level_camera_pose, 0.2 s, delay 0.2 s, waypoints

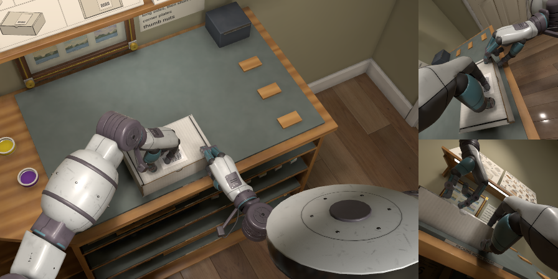R 36 1377 768, -38 60 70, -28 -80 53, 23, tips 21 28 153, 22 89 155, 9 54 93. L -95 1341 738, -8 100 -5, -78 -9 -62, 13, tips 21 -35 154, 23 -81 155, 8 -54 93. Base. Camera 2261, 3 85 52, 100 -3 0
R509844442462560570472420553023t500500500i500500500m500500500 L476835434492600495422491438013t500500500i500500500m500500500 B500500500

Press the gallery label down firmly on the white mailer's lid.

R509846443463562569471421554020i501493499 L470836441492600494423490437013i500501499m500501500
